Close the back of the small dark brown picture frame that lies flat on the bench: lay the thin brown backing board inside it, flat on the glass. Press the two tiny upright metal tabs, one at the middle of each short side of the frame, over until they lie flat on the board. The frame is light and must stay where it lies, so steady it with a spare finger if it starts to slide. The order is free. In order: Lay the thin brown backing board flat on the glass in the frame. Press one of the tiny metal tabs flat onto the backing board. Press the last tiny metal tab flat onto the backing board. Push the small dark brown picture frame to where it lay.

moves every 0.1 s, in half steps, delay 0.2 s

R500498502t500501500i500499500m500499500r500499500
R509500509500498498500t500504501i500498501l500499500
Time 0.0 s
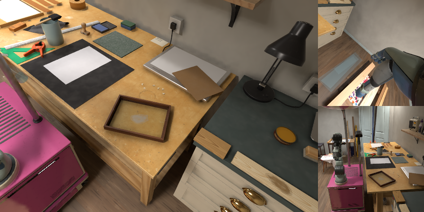C548 R413609297499600500580501440081t513490603i518589604m503590605r489590602l476588586e299582357

R526504524500492496500t500510503i500495502m500497501r500497500l500497501
R549510543498486494500t500506502m500499500r500497500l500498501
R570514558498480492500t500501500i500499500r500499500l500501500
R580516567498478492500t500499499i500498499m500496499r500496500l500498502
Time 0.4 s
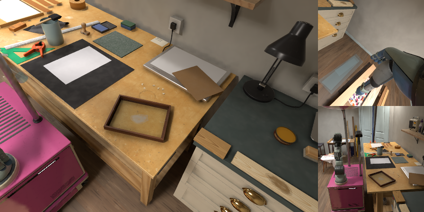C548 R417610300501600500582499443079t513495605i518586605m503588606r489588602l476586587e300582357

R582516569499476492500t500500499i500500499r500496500l500498501
R582516569499476490500t500501500i500500499m500495500r500495500
R582516569497478490500t500502500i500501498m500495500r500496500l500498501
R582516567497478490500t500506500i500498498m500494500r500495500l500495502
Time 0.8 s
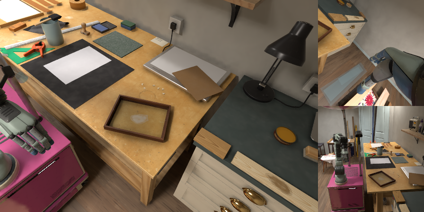C548 R437615316508600499591492460073t513496604i517580607m503584605r490583602l476584588e307579350

R582516567499476490500t500501500i500502499m500499500r500497500
R580516567499476490500t500509501i500498500m500495500r500496500l501495502
R580516569499478490500t500501500i500496500r500496500l501496502
R582518569499478488500t500504499i500492499m500495500r500495500l500495502
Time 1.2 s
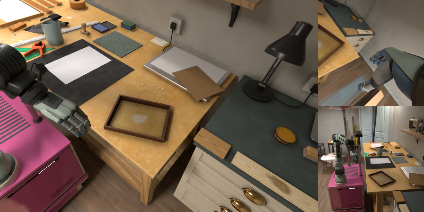C548 R453618329514599499596486475068t513499605i518580606m503580605r490579602l476579590e315577346

R580518565499478488500t500504498i500498499m500495500r500495500l500495501
R580518567499478490500t500506499i500496500m500495500r500495500l500495501
R580520567499478490500t500504500i500495500m500495500r500495500l500496500
R582522567499478488500t500505500m500495500r500495500l500496500
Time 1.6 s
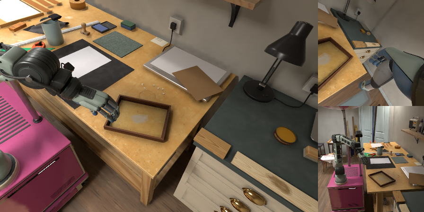C548 R471622343521598501597479491056t513505604i517574605m503574605r490573602l477573592e329576339

R580522565499480488500t500505500i500495500m500495500r500495500l500496500
R578522567501480488500i500495500m500495500r500495500l500496500
R578522565501480486500t500504500i500495500m500496500
R578524565501480486500t500510499i500495500
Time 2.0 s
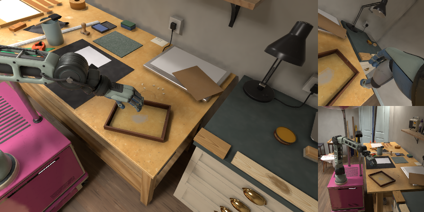C548 R490627358528596505596471507044t513511604i517568605m503568605r490567602l477569592e347578333

R580526567503482486500t500502500i500499500
R578528565503484486500t501512498i500493499m500496499
R578530563503482486500t500497500i500501500m500499500
R578532563503482486500
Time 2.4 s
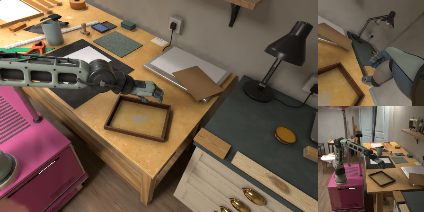C548 R510633374537592511590461521033t513518604i517563605m504564605r490565602l477566592e371584330

R578532563505484484500t499493501m500502501
R574532561505486484500
R576536561507486484500
R576536561507486484500
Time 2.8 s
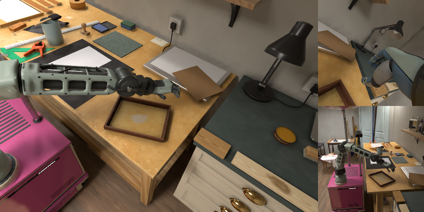C548 R525640387544588518583452529036t513515604i517564605m503564605r490564602l477566592e386591331

R576536561507486484500
R576536563507486482500
R578536563507486482500
R568532554505488486500
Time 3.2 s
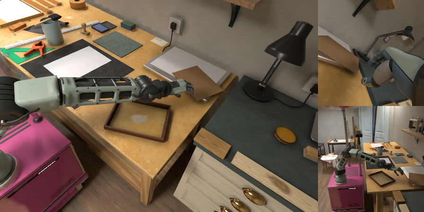C548 R543648401552581527573442535037t512514604i517564605m503564605r490564602l477566592e405605333

R549524539505492490500
R528510524503494492500
R511502509
hold
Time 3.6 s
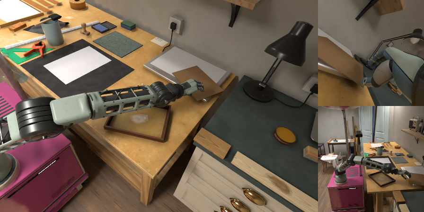C548 R556655412557575534564434538037t512514604i517564605m503564605r490564602l477566592e422623334

hold
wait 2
R496496500
R496494500
R496494500
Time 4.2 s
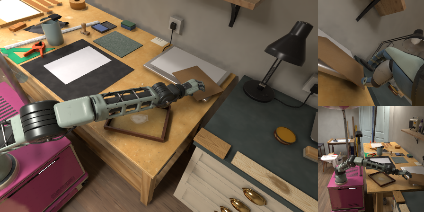C548 R557655412557574535563433539037t512514604i517564605m503564605r490564602l477566592e424626334

hold
hold
R494512504500502500500
R493528508
R493538512500502500500
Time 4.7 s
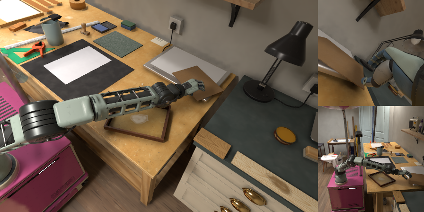C548 R557655412557574535563433539037t512514604i517564605m503564605r490564602l477566592e423625335

R497544510500504500500
R505532512
R513516511t500501500m500499500
R519506511
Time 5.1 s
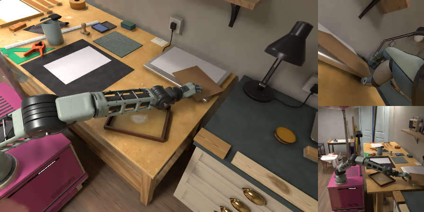C548 R556663414558574534564433537037t512514604i517564605m503564605r490564602l477566592e423624339

R519498513t500503500i500497500m500497500r500497500l500497500
R517500511t501510498i500495499m500497499
R515496509t500503500i500497500m500497500r500497500
R506494506t500505500i500498500r500494500l500494500
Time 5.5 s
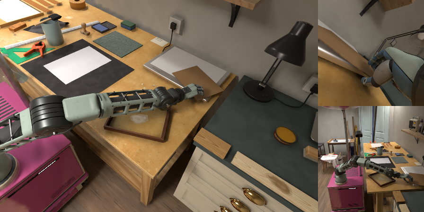C548 R560666417558574533565433537035t512515604i517564605m504563605r490564602l477566592e426629342

R500488500t501513497i500493499m500496499
R496484498t502526492i500487497m500493498
R496484498t503527489i500486496m500493497
R496486498t503520490i500490496m500494498
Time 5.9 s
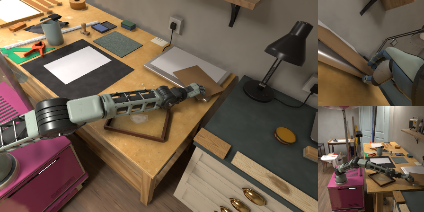C548 R562665418558574533564433537025t513522604i517559605m504560605r490558602l477560592e428632343

R494488498t502517490i499487495m500495498
R494494496t502518490i499484494m500492498r500499500l500499500
R492500497t502520489i499482493m500489497r500495500l500494500
R492502495i500481493m501488497r500494500
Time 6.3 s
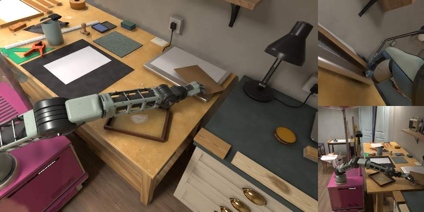C548 R562663418558574534564433537006t514536600i517554604m504556604r490557602l477558592e427631342

R489498491t503521488l500495500
R485500481t503522488r500497500l500497500
R480500475m500489496r500495498
R478498473
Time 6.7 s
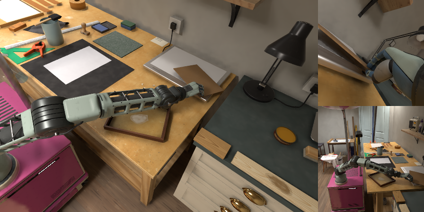C548 R561663416559574534564432537005t514535601i517552604m504554604r490552602l477553592e426629341

R481498477
R489496487t502520490i500484495m500491497r500498499
R498496494498500502500t502514494i500489497m500494498r500499500
Rt501505498i500497499m500498499r500499500
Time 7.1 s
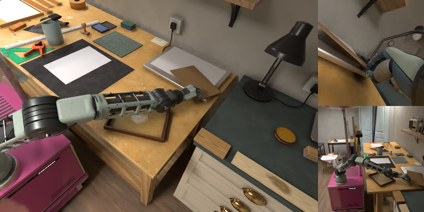C548 R557663411559573534563432537005t514535601i517552604m504553604r489550601l476551592e423624337

R500500502t500501499i499501499m500501500r501500500
R500504504t500499499i499502499m500502500r500502500l500502500
R500506504t500501499i500501500m500501500r500501500l500501500
R500506502t500501499i500501500m500502500r500501500l500502500
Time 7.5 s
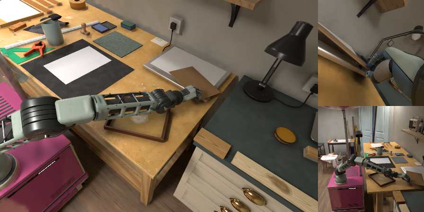C548 R557663410559574534564432537007t514533602i518552604m503553604r489550602l476551592e423625336

R500504500t500496500i500505500m500505500r500505500l500506500
R494502496t500487502i500510501m500510501r500509500l501510500
R483500491t499486503m500505501r500511500l500508500
R473496490t499482502i500508501m500505500r500510500l500509500
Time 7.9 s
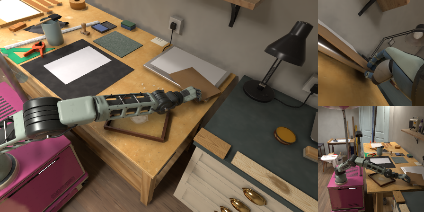C548 R558666411558574534564433537014t513530601i517556604m503557604r490554602l476555592e424625337

R464494494i500502500m500502500r500505500
R457492513t500496500i500501500
R452492535t500502500
R451490555
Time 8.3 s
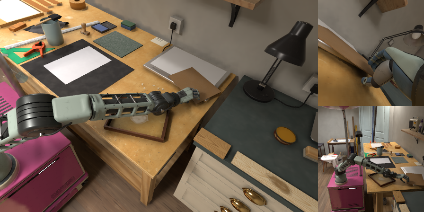C548 R553665409558574534564433537038t512513604i517564605m503563605r490564602l476565592e420620336

R458492561
R469494554
R482496535
R489496519
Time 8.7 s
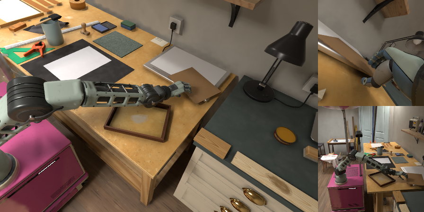C548 R543664420558574534564433537037t512514604i517564605m503564605r490564602l476566592e413613346

R494496506
hold
hold
R511504509500490500500
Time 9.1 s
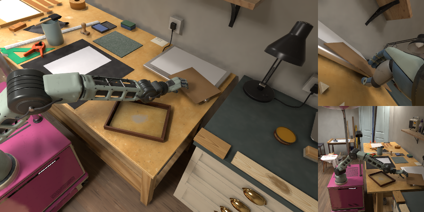C548 R541664424558574533564433537037t512515604i517564605m503564605r490564602l476566592e411612350

R523510515500482500500i500501500
R527506508500488500500i500500501
R521498511t500503500i500497500m500497500r500497500l500497500
R515496513t501509499i500496500m500498500
